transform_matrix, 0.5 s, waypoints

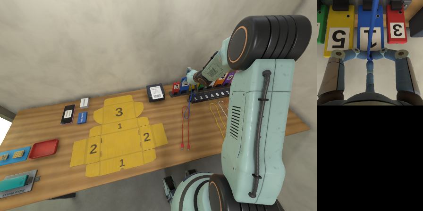R 618 -155 934, 73 0 -68, 35 86 37, 15, tips 0 -14 131, 12 6 131, -17 9 132. Base. Camera 43 192 1509, 56 -14 -82, -24 -97 0
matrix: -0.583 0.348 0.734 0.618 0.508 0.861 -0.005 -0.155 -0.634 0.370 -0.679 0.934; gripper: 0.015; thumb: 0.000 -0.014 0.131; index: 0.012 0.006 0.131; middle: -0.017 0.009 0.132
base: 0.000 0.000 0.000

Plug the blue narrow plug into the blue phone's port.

matrix: -0.580 0.347 0.737 0.618 0.507 0.862 -0.007 -0.155 -0.637 0.370 -0.676 0.936; gripper: 0.000; thumb: 0.000 -0.011 0.130; index: 0.007 0.004 0.129; middle: -0.013 0.007 0.130
